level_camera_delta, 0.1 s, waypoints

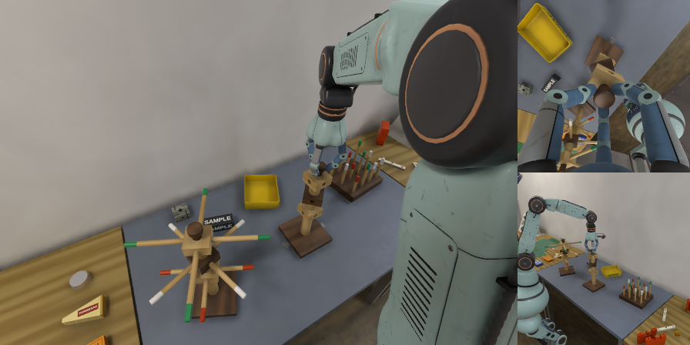R 159 413 479, 0 100 0, 47 0 -88, 27, tips 0 -21 147, 19 10 147, -19 11 146. Base. Head -29 42. Camera 730, 0 67 74, 100 0 0

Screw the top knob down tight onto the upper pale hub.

R500500499500533500486t500513495i484491491m514492493 B500500500 E501500
